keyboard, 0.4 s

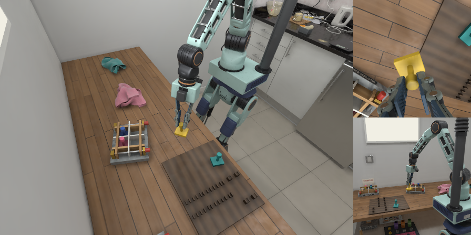R 31 579 524, -7 98 -20, 90 -2 -43, 20. Camera 765, 1 72 69, 100 -2 0

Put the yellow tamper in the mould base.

> a74 s1 i1 e21 j1 x20
